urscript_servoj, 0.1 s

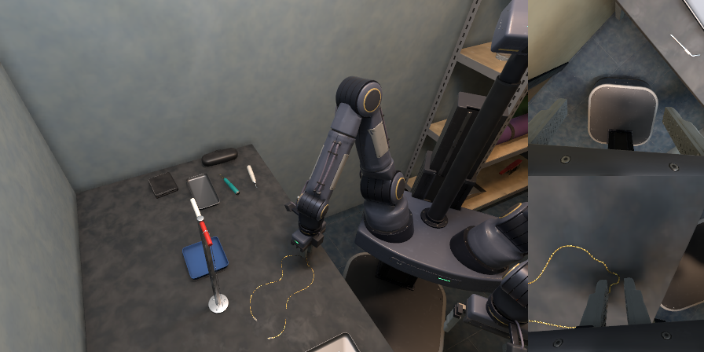R joints 13 7 -19 129 -25 36 98, 285 -364 35, 0 0 -100, -94 35 0, 18. L joints -26 26 0 93 -19 71 34, 439 78 181, 0 0 -100, 0 -100 0, 110. Torso joints 447. Base. Camera 903 -229 964, -66 -30 -69, -41 91 0
servoj([0.2270, 0.1288, -0.3258, 2.2439, -0.4392, 0.6359, 1.7187]) # right
rq_move(213) # right
servoj([-0.4585, 0.4533, -0.0012, 1.6241, -0.3307, 1.2419, 0.5933]) # left
rq_move(0) # left
set_torso([0.447])
set_base([0.000, 0.000, 0.0000])

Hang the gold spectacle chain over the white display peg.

servoj([0.2323, 0.1415, -0.3294, 2.2495, -0.4379, 0.6127, 1.7156]) # right
